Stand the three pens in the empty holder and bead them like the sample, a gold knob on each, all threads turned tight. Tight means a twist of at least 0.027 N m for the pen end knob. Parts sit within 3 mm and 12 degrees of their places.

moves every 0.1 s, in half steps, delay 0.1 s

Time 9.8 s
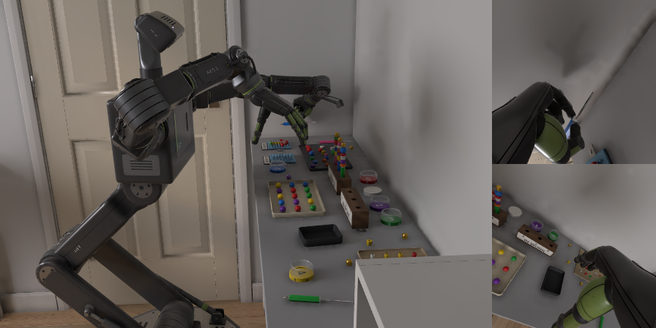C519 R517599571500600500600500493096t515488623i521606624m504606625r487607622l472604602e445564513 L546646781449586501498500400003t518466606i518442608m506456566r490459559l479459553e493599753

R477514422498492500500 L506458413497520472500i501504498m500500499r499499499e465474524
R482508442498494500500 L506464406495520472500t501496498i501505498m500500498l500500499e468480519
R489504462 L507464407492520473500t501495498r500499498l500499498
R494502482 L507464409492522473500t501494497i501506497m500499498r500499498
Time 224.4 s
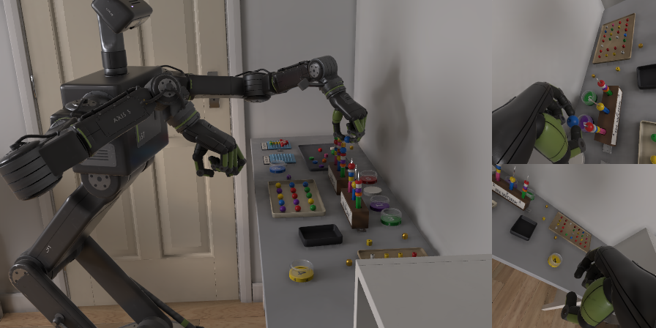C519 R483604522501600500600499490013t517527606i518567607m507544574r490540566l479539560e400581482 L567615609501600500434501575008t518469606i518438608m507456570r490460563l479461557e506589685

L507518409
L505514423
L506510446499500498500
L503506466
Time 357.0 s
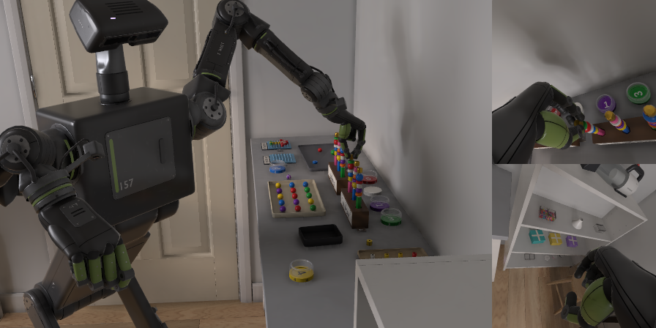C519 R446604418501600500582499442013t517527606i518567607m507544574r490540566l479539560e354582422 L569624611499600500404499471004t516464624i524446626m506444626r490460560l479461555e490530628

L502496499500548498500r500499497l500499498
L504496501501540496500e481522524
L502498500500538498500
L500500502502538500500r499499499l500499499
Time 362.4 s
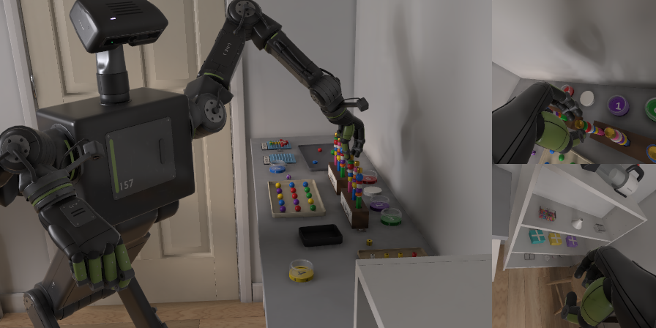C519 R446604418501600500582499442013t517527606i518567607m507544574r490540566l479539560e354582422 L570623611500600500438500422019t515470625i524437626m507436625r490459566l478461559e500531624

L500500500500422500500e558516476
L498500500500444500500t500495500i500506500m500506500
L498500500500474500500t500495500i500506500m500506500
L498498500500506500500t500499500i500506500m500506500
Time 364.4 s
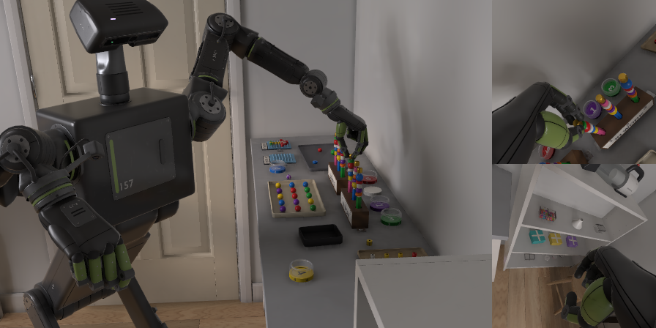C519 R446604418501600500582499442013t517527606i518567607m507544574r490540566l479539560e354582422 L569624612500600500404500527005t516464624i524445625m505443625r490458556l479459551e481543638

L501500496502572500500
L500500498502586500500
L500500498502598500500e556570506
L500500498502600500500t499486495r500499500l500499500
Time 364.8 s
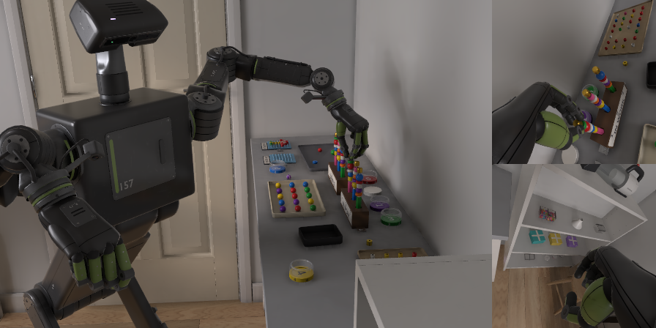C519 R446604418501600500582499442013t517527606i518567607m507544574r490540566l479539560e354582422 L569624611500600500432500574005t516464624i524445625m505443625r490458556l478459551e482566647

L500500498502600500500t499485495i498507497m500507497
L500500498502598500500t500483494i498508497m500508496
L499500498502592500500
L499500498502578500500e568504470
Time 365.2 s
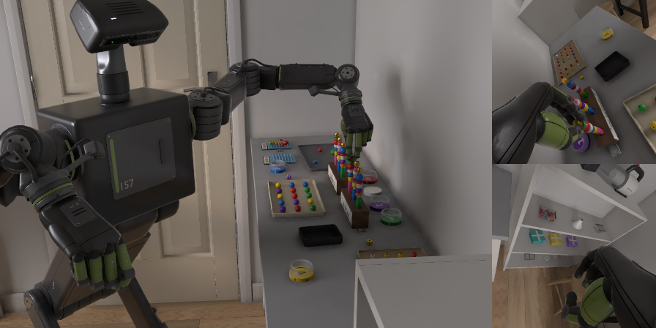C519 R446604418501600500582499442013t517527606i518567607m507544574r490540566l479539560e354582422 L569624611501600499502501600004t514463624i524446625m506443625r490457556l478458551e500575643

L498500500502554500500m500509496
L498500500
L498500500502504500500
hold
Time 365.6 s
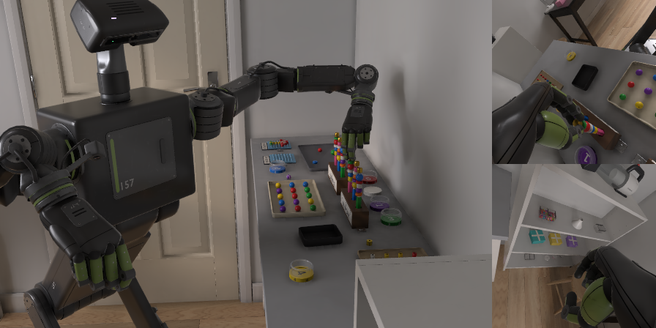C519 R446604418501600500582499442013t517527606i518567607m507544574r490540566l479539560e354582422 L569624611500600499541501591004t514463624i524446625m506443625r490457556l478458551e509575639

hold
Lt501492497i499504498m500504498
Lt500499500i500501500m500501500
Lt500502500i500498500m500498500
Lt500504500i500496500m500496500
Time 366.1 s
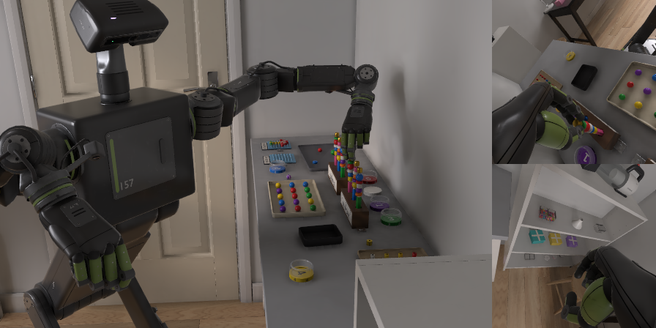C519 R446604418501600500582499442013t517527606i518567607m507544574r490540566l479539560e354582422 L569624611500600500541500591006t514465624i525445625m506442625r490457556l478458551e510575639

Lt500506500i501490500m500493500r500501502l500501501
Lt501506500i499490500m500494500r500500504l501502505
Lt501502500i499495500m500498500r500501504l500501503
L499496498r500503504l501502505
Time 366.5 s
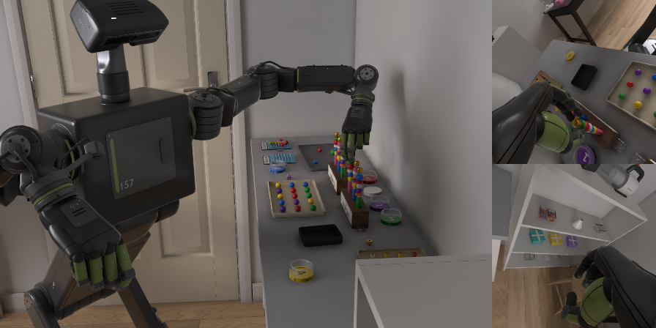C519 R446604418501600500582499442013t517527606i518567607m507544574r490540566l479539560e354582422 L569624611500600500541500591021t515471624i524436625m506435625r490458559l478459554e510575639

Lr500502504l501501504
Lr500501505
L500498498500486500500
L500498498500460500500l500500501
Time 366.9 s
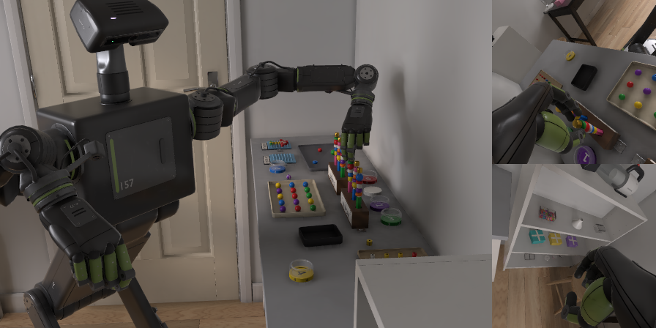C519 R446604418501600500582499442013t517527606i518567607m507544574r490540566l479539560e354582422 L569624611500600500540500592019t515470624i524436625m506436625r490460564l479461558e509575639

L498496500500434500500r500500501l500500501
L498496500500414500500
L498496500500404500500
L498496500500402500500
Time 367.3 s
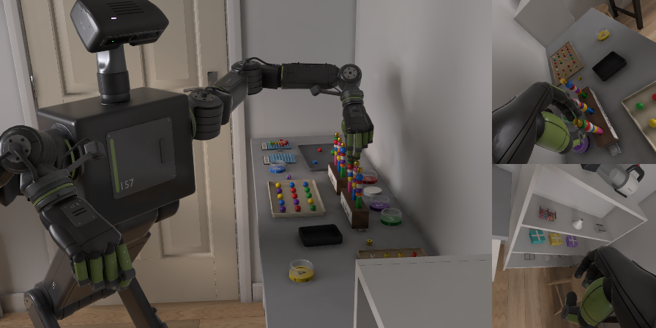C519 R446604418501600500582499442013t517527606i518567607m507544574r490540566l479539560e354582422 L569624611500600500486500599019t515470624i524436625m506436625r490460566l478461559e499573644

L498496500500402498500
L500496498499402498500e433424495
L500494498499412498500
L500496498500428498500
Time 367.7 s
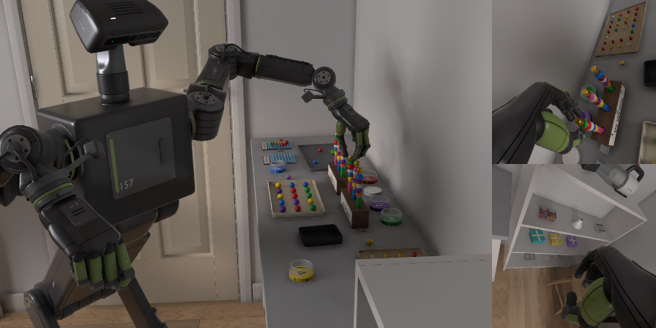C519 R446604418501600500582499442013t517527606i518567607m507544574r490540566l479539560e354582422 L569624612499600500423500564019t515470624i524436625m506436625r490460566l478461559e482562646

L501496496500438498500
L501498496498444500500
L503498497498454500500e528414441
L503498497500464500500e531432444
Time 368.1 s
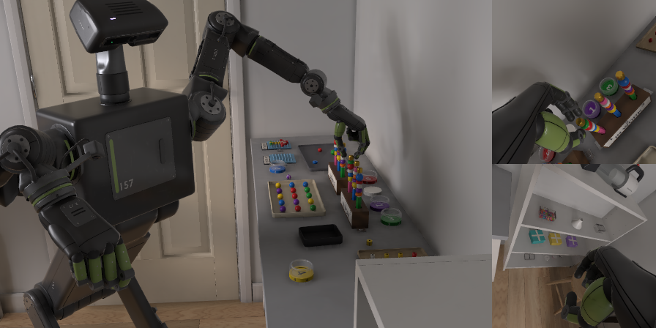C519 R446604418501600500582499442013t517527606i518567607m507544574r490540566l479539560e354582422 L569624612500600500403500523019t515470624i524436625m506436625r490460566l479461559e482539636

L501498496500468500500e535436437
L499498496498468500500e534446439
L499500496498468501500
L499500498498464501500
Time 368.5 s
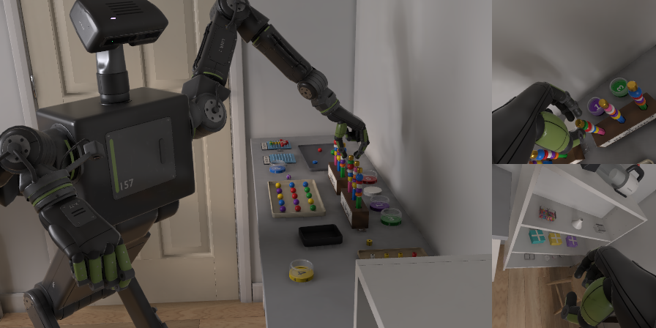C519 R446604418501600500582499442013t517527606i518567607m507544574r490540566l479539560e354582422 L569624611500600500400500498019t515470624i524436625m506436625r490460566l479461559e489525622

L500500500500444500500
L501498502500424500500
L502498500500410500500
L502498499500404500500
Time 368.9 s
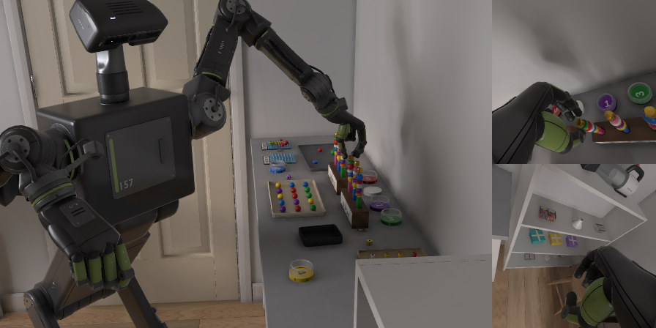C519 R445604418501600500582499442013t517527606i518567607m507544574r490540566l479539560e354582422 L569623611500600500412500453019t515470624i524436625m506436625r490460566l479461559e491528625

L503498497500400500500
L500500498500402500500t500498500i500502500m500502500
L500500500500412500500t500496500i500504500m500505500e563514471
L498500500500426500500t500496500i500504500
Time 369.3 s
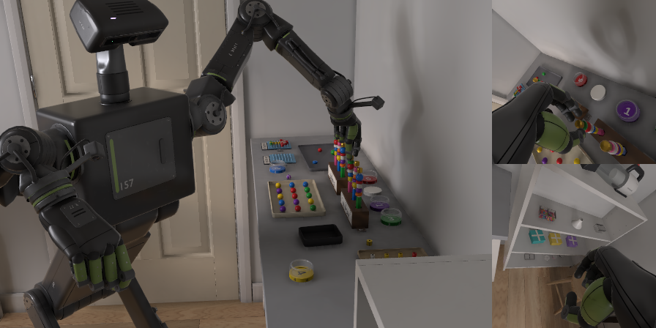C519 R446604418501600500582499442013t517527606i518567607m507544574r490540566l479539560e354582422 L569623611500600500467500406017t515469624i524437625m506437625r490460566l479461559e505531621

L498500500500454500500t500496500i500505500m500505500
L500500500500484502500t500496500i500505500m500505500
L500498500500516502500t500496500i500505500m500505500
L498498500500546500500t500501500i500499500m500503500
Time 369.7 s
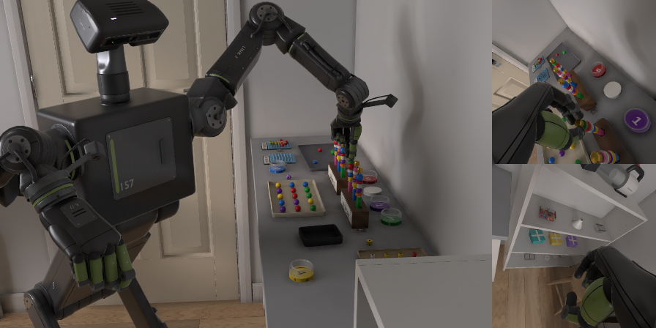C519 R446604418501600500582499442013t517527606i518567607m507544574r490540566l479539560e354582422 L569623611500600500493500400008t515465625i524442626m506443626r490460566l479461559e512533617

L498498501500572500500t500494498i499502499m500502499
L498498501500590500500t501487495i498506497m500504497r500500497l500500498
L498498500500596498500t501482493i498509496m500506496l501500497e429484527
L498498500500598498500t501484494i498509497r500500497
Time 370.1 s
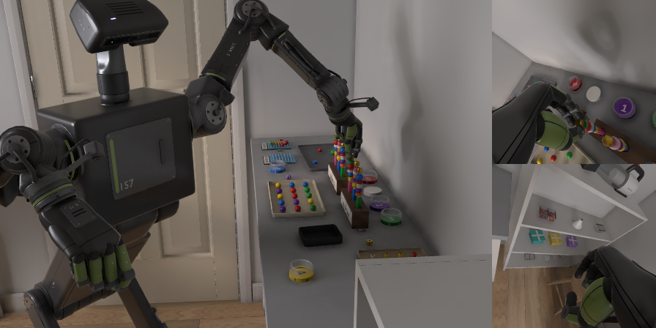C519 R446604418501600500582499442013t517527606i518567607m507544574r490540566l479539560e354582422 L569624611500600500439499421006t516464624i524442625m506445625r490460564l478461558e502531622

L498496500500592500500r500500497l501499498e429516542
L500498500500586500500r500500497l501500498
L502498500500578500500t500486495i498510496r500500497l500500498
L500498500500560498500
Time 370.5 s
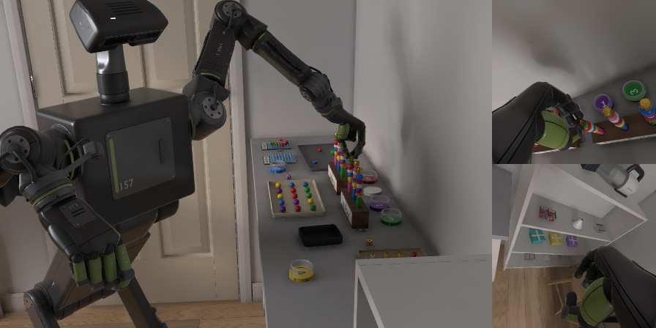C519 R446604418501600500582499442013t517527606i518567607m507544574r490540566l479539560e354582422 L569624611499600499403499477005t516463623i523442625m506445625r490460561l479460555e488531629

L502496499500546498500r500499497l500500498e485508509
L502496500502542499500
L501498502502542499500i499509497r500499498l500499498
L500500502500548500500
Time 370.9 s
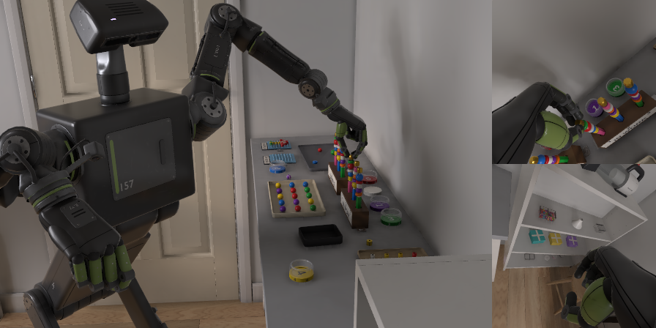C519 R446604418501600500582499442013t517527606i518567607m507544574r490540566l479539560e354582422 L569623611500600500401500514004t515463623i523443625m506445625r490459558l479460553e484534632

L500502500500558502500
L500502498502566500500r500499499l500499499
L501500496502576500500
L501500496502588500500
